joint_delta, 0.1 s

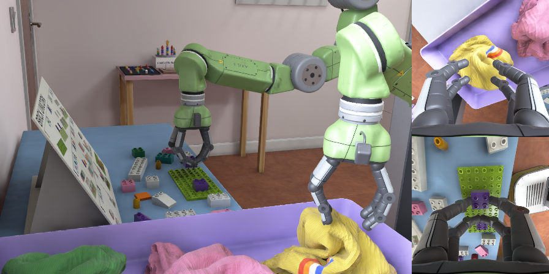R joints 13 -12 71 43 135 128 -45, 504 -295 58, 0 1 -100, -97 24 0, 25, tips 18 -20 146, 18 21 147, -18 5 141, -18 -5 140. L joints 6 -4 79 36 122 145 -109, 539 245 150, 0 0 -100, 71 -71 0, 42, tips 18 29 147, 18 -29 147, -18 -29 147, -18 29 147. Torso joints 634. Base. Camera 1063 672 460, -50 -81 -29, -85 52 3

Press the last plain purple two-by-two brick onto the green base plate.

R508499479505512476505485t500529485i500459476m500479487r500521487 L500500499500500500500499t500500500i500500500m500500500r500500500 B500500500
